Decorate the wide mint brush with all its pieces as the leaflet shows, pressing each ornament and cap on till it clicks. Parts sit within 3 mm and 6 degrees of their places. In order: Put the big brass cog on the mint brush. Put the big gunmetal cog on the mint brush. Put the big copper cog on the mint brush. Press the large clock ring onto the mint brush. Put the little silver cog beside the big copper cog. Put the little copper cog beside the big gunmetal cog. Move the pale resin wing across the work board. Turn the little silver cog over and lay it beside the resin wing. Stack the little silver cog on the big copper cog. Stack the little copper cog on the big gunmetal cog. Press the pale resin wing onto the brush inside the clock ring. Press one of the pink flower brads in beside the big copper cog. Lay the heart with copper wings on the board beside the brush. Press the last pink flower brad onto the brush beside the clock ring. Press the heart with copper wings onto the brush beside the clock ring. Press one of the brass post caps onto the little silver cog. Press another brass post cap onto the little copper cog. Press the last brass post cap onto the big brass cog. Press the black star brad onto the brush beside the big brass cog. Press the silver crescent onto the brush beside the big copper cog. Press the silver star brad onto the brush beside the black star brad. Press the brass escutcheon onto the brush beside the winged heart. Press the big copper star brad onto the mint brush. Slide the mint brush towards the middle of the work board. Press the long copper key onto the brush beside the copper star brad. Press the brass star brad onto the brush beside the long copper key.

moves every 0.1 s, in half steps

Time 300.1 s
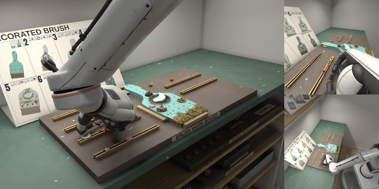C524 R462595409462584540570498571023t524536655i524596657m509564589r486560580l469560573e537480319

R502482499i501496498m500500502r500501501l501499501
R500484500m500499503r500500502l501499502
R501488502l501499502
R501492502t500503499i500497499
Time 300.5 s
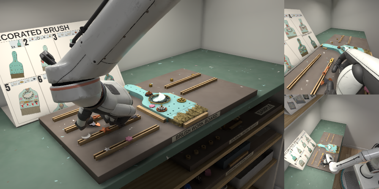C524 R462592409462584540570498571017t524539654i525593655m509563592r486560582l469559574e539480318

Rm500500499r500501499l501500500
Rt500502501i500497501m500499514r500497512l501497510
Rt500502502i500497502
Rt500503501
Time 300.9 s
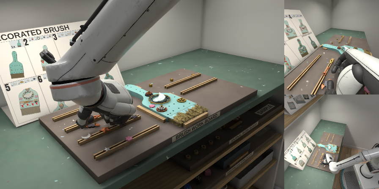C524 R462591409462584540570498571012t524542654i525590656m509561603r486557591l470556582e539480318

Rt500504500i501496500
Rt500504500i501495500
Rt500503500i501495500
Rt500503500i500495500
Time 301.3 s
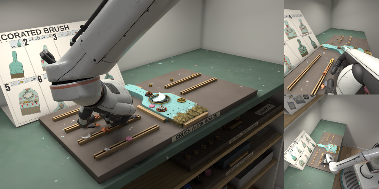C524 R462591409462584540570498571006t524546655i526585657m509562606r486557594l470556584e539480318

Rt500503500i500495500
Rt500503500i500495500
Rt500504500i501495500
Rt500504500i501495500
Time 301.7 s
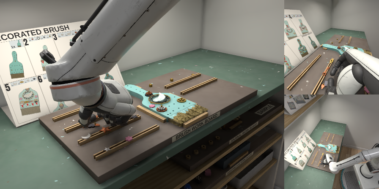C524 R462591409462584540570498571000t524550655i526579657m509562606r486557594l470556584e539480318

Rt500504500i501494500
Rt500504500
R500496500498500497500t500497500i499508500
R500492500492502491500t500490499i498515499
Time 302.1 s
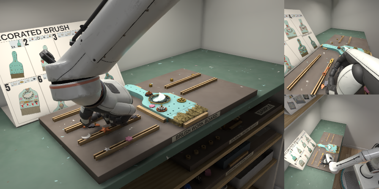C524 R462591409463584539570498571000t524554655i527576657m509562606r486557594l470556584e539480318

R496490498487506487500t499484501i497519499
R492492491484506487500t499482502i497518500
R488496486483504485500i498512500
R490498485484504484500
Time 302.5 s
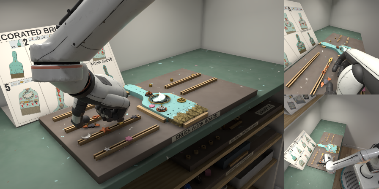C524 R461590407473591531573499568025t523534657i523599657m509562606r486557594l470556584e535481320

R489502483484504484500t500499498
R489504483483504485500
R487504485483506485500
R488506486483506485500
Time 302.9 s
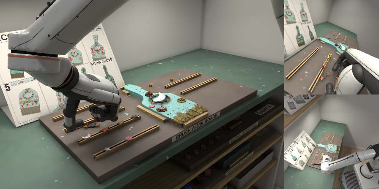C524 R459591403485597520575498566027t523533655i523600656m509562606r486557594l470556584e528484323

R489506488484504484500
R493506490484504484500
R494506492484504487500
R495506496489502491500
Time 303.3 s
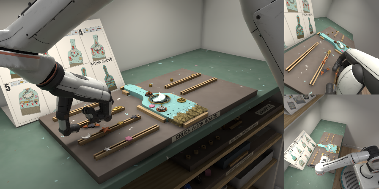C524 R457593400497600508577497563027t523533655i523600656m509562606r486557594l470556584e521489327

R499504498494502495500
hold
hold
hold
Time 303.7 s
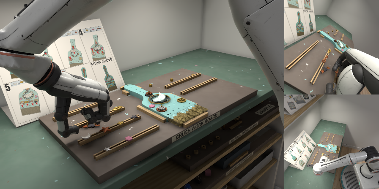C524 R457594399500600505578497563027t523533655i523600656m509562606r486557594l470556584e519490328

R504508502
R504516502
R504520502
R503514501
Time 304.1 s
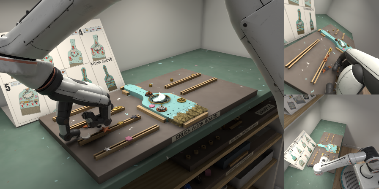C524 R457597400500600505578497563027t523533655i523600656m509562606r486557594l470556584e518491329

R503510501500500500500
R501506502
R501502504
R500500507
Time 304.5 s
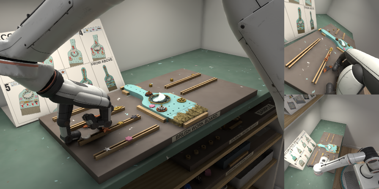C524 R457598401500600505578497563027t523533654i523600656m509562606r486557594l470556584e517491329

R500500510
R501500512
R502500511
R503498508
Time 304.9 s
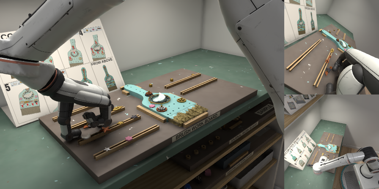C524 R457598403500600505578497563027t523533654i523600656m509562606r486557594l470556584e517492330

R501498504500500500500
R501500502
R504498499
R506496498
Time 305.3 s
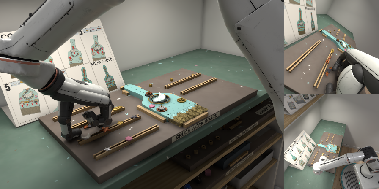C524 R457598403500600505578497563027t523533654i523600656m509562606r486557594l470556584e517492330

R510488500
R512480507
R512478511
R510482515
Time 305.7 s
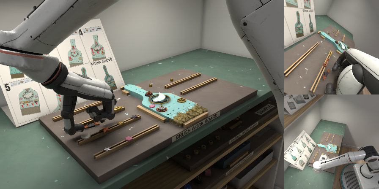C524 R459595405500600505578497563027t523533654i523600656m509562606r486557594l470556584e519491330

R509488513
R506492508
R505496504
hold
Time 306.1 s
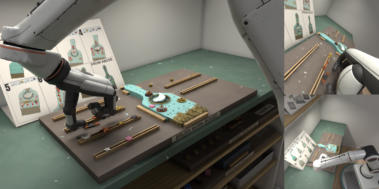C524 R460594407500600505578497563027t523533654i523600656m509562606r486557594l470556584e520490331

hold
hold
R497502502500510500500t500499500i500501500
R493504505497520499500
R491508508497524499500
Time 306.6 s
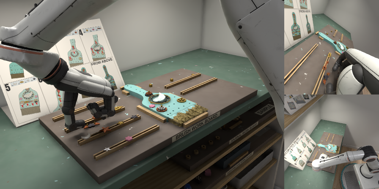C524 R459594407500600504582497557028t523532654i523601656m509562606r486557594l470556584e517492332

R493512507497522499500
R498514504497514499500
R500512500
R502508499
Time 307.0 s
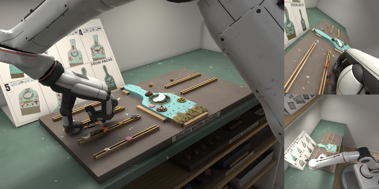C524 R458597408501600503588498547028t523532654i523601656m509562606r486557594l470556584e513497336

R502506499
R502504499
R502502499
hold
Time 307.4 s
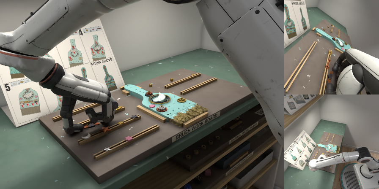C524 R458598408501600503588498548028t523532654i523601656m509562606r486557594l470556584e513497336

hold
Rt501507500i501495500
hold
Ri501495500
Rt500501499i500499499m500500499
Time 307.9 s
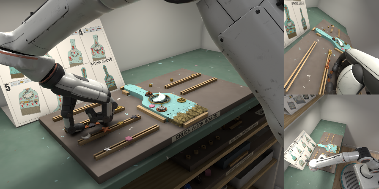C524 R458598408501600503588498548023t524536655i524599657m509562606r486557594l470556584e513497336

Rt500502499i500497499m500500496r500501496l500500497
Rm500499495r500500496l501500496
Rt500503499m500500495r500500496
Rm500500495r500500496l501501496
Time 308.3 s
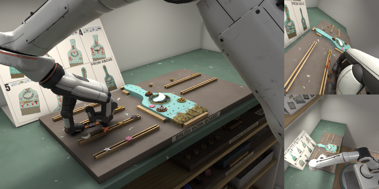C524 R458598408501600503588498548023t524536654i524598656m509562600r486557589l470556581e513497336

Rm500500495r500501496
Rm500500496r500501496l500501497
Rm500501497r500501497l500501498
hold
hold
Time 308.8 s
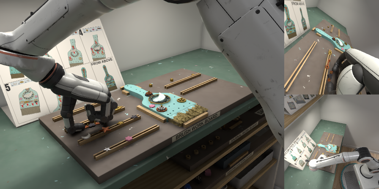C524 R458598408501600503588498548023t524536654i524598656m509563595r486558585l469558577e513497336

hold
R502496499m500500499r500501499
R502490499
R503488498
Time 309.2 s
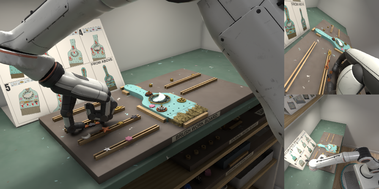C524 R458597408501600503588498548023t524536654i524598656m509563594r486559584l469558576e513497336

R503490498
hold
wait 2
R503492501
R503486498
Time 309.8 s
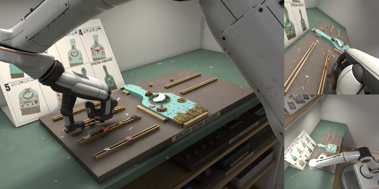C524 R458596408501600503588498548023t524536654i524598656m509563594r486559584l469558576e513496335

R507480495499492498500
R511480495495484496500
R517482493490478492500
R523486491488474489500
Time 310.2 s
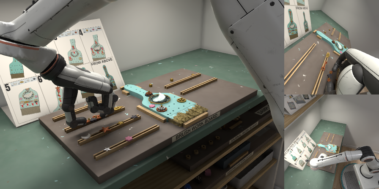C524 R461592407504600499582497557022t524536654i524598656m509563594r486559584l469558576e516493334

R528488488489472488500
R530490487490472490500t500503500i500497499l500500499
R531492489492470488500
R529494490491472487500
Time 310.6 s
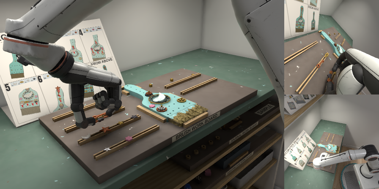C524 R467591404513599493568496574022t524537654i524598656m509563594r486559584l469558576e522489330

R530496491493472486500
R532496493494472487500
R533496492494472487500
R533496495495470486500
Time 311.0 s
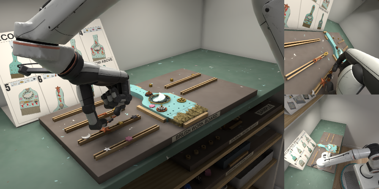C524 R474590402525596492549494587022t524537655i524598656m509563594r486559584l469558576e527486327

R531498496495470486500
R531498496497472485500
R531498496497472485500
R533498495497472485500
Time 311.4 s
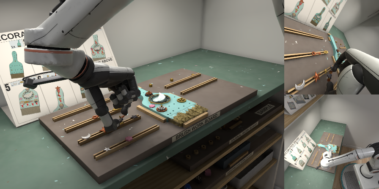C524 R481590402537593496528493596022t524537655i524598656m509563594r486559584l469558576e532483324

R534498496499472484500
R532500497500472486500
R532500497500472486500
R532498497500472483500
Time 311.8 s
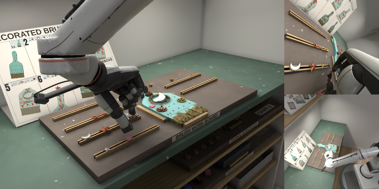C524 R489590402548588504506492600022t524537655i524598656m509563594r486559584l469558576e537480320

R532500497502474482500
R532502497504474481500
R530502499504472481500
R529500500505474482500
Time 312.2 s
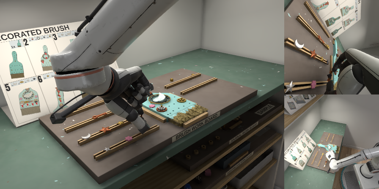C524 R495590402557581515486491599022t524537655i524598656m509563594r486559584l469558576e542479317

R527500501505474482500
R527502501505474482500
R524502503508474483500
R522504504508476480500
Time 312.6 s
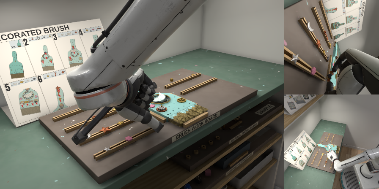C524 R502589403563570532463491592022t524537655i524598656m509563594r486559584l469558576e546478314

R519506504510478479500
R519508504511480478500
R517508503513482477500
R512508504513482477500
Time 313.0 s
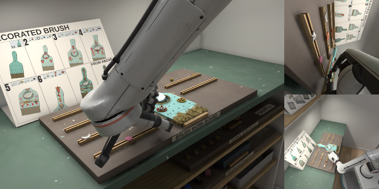C524 R506590405568556548448491585022t524537655i524598656m509563594r486559584l469558576e545478315

R509510503515484475500
R508512502516488474500
R504512502515492475500
R504510502513494479500
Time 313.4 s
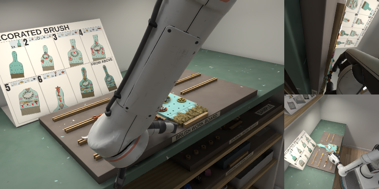C524 R508591406571537560438493578022t524537655i524598656m509563594r486559584l469558576e537480318

R503508501509496484500
R503506501506498491500
hold
hold
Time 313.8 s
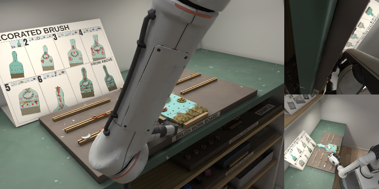C524 R508592407572529563436494577022t524537655i524598656m509563594r486559584l469558576e532482320

hold
R501500497
R499500496
R498502494
R495502493
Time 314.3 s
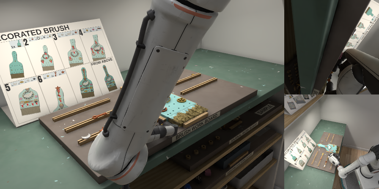C524 R508593406573529562436494577022t524537655i524598656m509563594r486559584l469558576e531482320

R494500495
R494498495
R497498495499500498500
R497500495
